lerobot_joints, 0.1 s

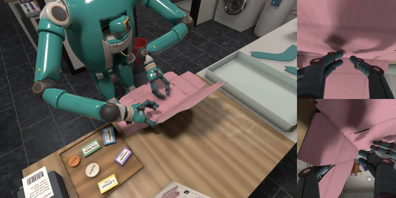R joints 47 48 -34 83 104 -50 -140, 562 -120 855, 28 81 -52, -91 40 14, 60, tips 0 -39 146, 12 38 146, -12 38 147. L joints 75 34 -88 115 11 -86 12, 481 15 825, 76 -8 -64, 9 100 -2, 15, tips 0 17 145, 12 -16 146, -12 -16 147. Torso joints 465. Base. Camera 875 -452 1480, -49 44 -75, 68 73 -2
{"right_j1.pos": 46.9, "right_j2.pos": 47.9, "right_j3.pos": -34.5, "right_j4.pos": 83.1, "right_j5.pos": 104.4, "right_j6.pos": -50.0, "right_j7.pos": -139.7, "right_grip.pos": 47, "right_thumb_x.pos": 0.0, "right_thumb_y.pos": -38.8, "right_thumb_z.pos": 145.5, "right_index_x.pos": 11.5, "right_index_y.pos": 37.8, "right_index_z.pos": 146.5, "right_middle_x.pos": -11.5, "right_middle_y.pos": 38.0, "right_middle_z.pos": 146.8, "left_j1.pos": 75.0, "left_j2.pos": 33.6, "left_j3.pos": -87.8, "left_j4.pos": 114.6, "left_j5.pos": 11.0, "left_j6.pos": -86.3, "left_j7.pos": 12.5, "left_grip.pos": 12, "left_thumb_x.pos": 0.0, "left_thumb_y.pos": 16.6, "left_thumb_z.pos": 145.3, "left_index_x.pos": 11.5, "left_index_y.pos": -15.8, "left_index_z.pos": 146.0, "left_middle_x.pos": -11.5, "left_middle_y.pos": -16.0, "left_middle_z.pos": 146.6, "t1.pos": 465.5, "forward.pos": 0.0, "left.pos": 0.0, "turn_left.pos": 0.0}

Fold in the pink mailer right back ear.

{"right_j1.pos": 52.5, "right_j2.pos": 51.8, "right_j3.pos": -40.4, "right_j4.pos": 85.8, "right_j5.pos": 97.0, "right_j6.pos": -52.6, "right_j7.pos": -124.9, "right_grip.pos": 47, "right_thumb_x.pos": 0.0, "right_thumb_y.pos": -38.6, "right_thumb_z.pos": 145.5, "right_index_x.pos": 11.5, "right_index_y.pos": 37.7, "right_index_z.pos": 147.1, "right_middle_x.pos": -11.5, "right_middle_y.pos": 38.1, "right_middle_z.pos": 146.7, "left_j1.pos": 74.7, "left_j2.pos": 33.1, "left_j3.pos": -88.3, "left_j4.pos": 113.4, "left_j5.pos": 11.2, "left_j6.pos": -85.9, "left_j7.pos": 12.3, "left_grip.pos": 19, "left_thumb_x.pos": 0.0, "left_thumb_y.pos": 16.7, "left_thumb_z.pos": 145.2, "left_index_x.pos": 11.5, "left_index_y.pos": -31.9, "left_index_z.pos": 150.4, "left_middle_x.pos": -11.5, "left_middle_y.pos": -16.0, "left_middle_z.pos": 147.0, "t1.pos": 464.8, "forward.pos": 0.0, "left.pos": 0.0, "turn_left.pos": 0.0}
